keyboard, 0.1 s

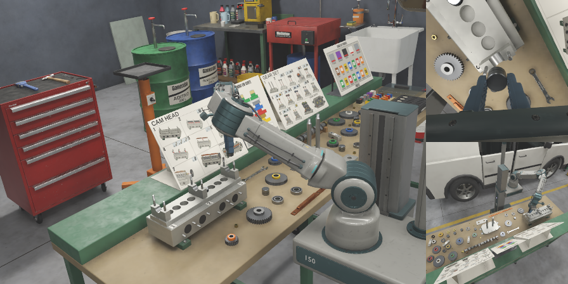R 2 681 1507, -1 100 0, -29 0 96, 29. Base. Camera 906, -4 40 92, 100 9 0

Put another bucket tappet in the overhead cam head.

> a19 s20 q3 x28
